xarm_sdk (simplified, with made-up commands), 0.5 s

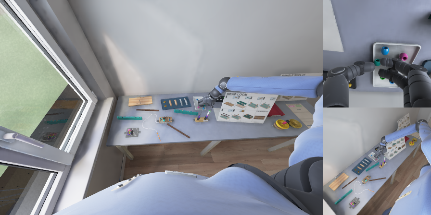R 764 -488 15, 31 -4 -95, 11 99 0, 9, tips 0 -16 159, 15 16 161, -15 14 160. Camera 131 -15 845, 61 -5 -79, -9 -100 0
arm.set_servo_cartesian([763.6, -488.5, 15.0, -179.9, 17.9, 173.8])
arm.set_gripper_position(50)
arm.move_thumb(0.0, -16.5, 159.4)
arm.move_index(15.2, 16.1, 160.6)
arm.move_middle(-15.2, 13.9, 159.9)

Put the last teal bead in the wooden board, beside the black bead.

arm.set_servo_cartesian([763.4, -488.6, 14.8, -179.8, 17.9, 173.9])
arm.set_gripper_position(0)
arm.move_thumb(0.0, -11.7, 156.0)
arm.move_index(15.2, 11.1, 158.1)
arm.move_middle(-15.2, 10.2, 158.1)
